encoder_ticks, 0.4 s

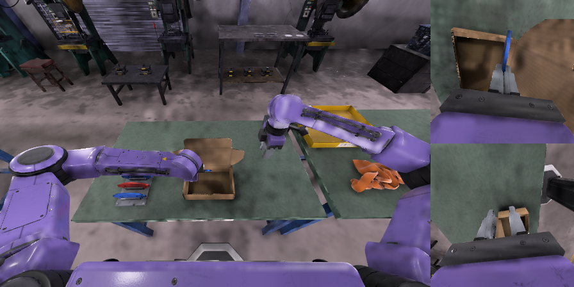R joints 101 53 84 110 -47 -110 1, 476 -201 241, 0 0 -100, -100 -2 0, 31. L joints 88 41 77 126 -96 -95 30, 447 91 138, 42 1 -91, 91 1 42, 6. Torso joints 813. Base. Head 0 50. Camera 128 0 705, 64 0 -77, 0 -100 0
3200,2656,3002,3297,1510,795,2055,31,3052,2513,2922,3481,954,968,2392,6,813,0,0,2048,2049,2617

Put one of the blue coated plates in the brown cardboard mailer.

3202,2656,3002,3298,1513,794,2057,31,3046,2393,2921,3416,932,943,2460,0,812,0,0,2048,2051,2617
